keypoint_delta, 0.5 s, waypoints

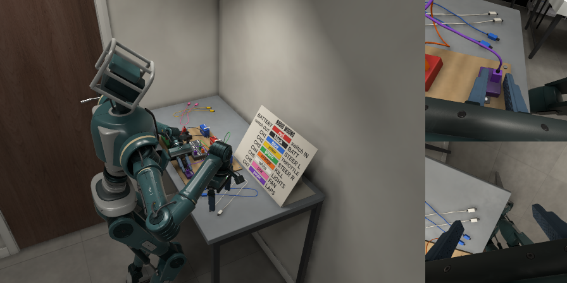R 23 903 945, -1 100 0, -48 0 -88, 110. L -127 1065 1302, 38 47 -80, -90 0 -43, 25. Base. Camera 1109, 0 57 82, 100 1 0

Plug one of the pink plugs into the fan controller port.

R500500500 L484458545
